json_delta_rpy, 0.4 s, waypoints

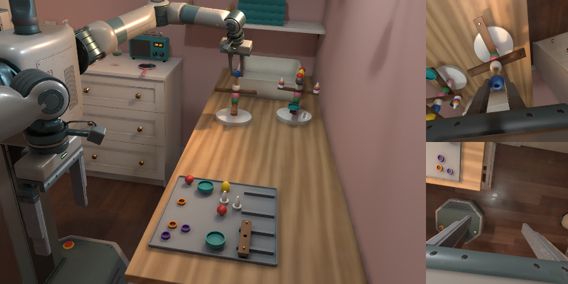R 343 -409 227, 0 0 -100, 0 -100 0, 128. L 575 663 226, 8 41 -91, -98 18 0, 34. Base. Camera 685 -894 698, -11 88 -47, 99 16 5

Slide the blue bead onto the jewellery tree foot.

{"right": {"position": {"x": -0.1, "y": -0.6, "z": -0.2}}, "left": {"position": {"x": 0.4, "y": 0.3, "z": -36.3}, "rotation": {"roll": -0.1, "pitch": -0.1, "yaw": -0.1}, "grip": 0.15}, "base": {"forward": 0.0, "left": -0.7, "turn_left": 0.0}}
